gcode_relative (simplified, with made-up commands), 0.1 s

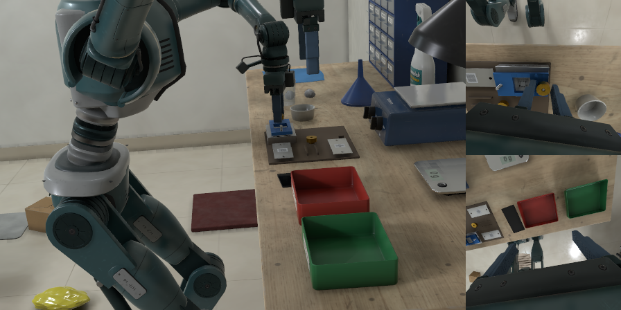R 411 -283 294, 0 0 -100, 0 -100 0, 110. L 376 188 52, 1 0 -100, 21 98 0, 31. Base. Camera 292 -1444 549, -2 94 -34, 100 0 -8

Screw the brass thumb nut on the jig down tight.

T2 G91 G1 X0.0 Y0.0 Z0.0 A0.1 B0.0 C-9.4 S15.1
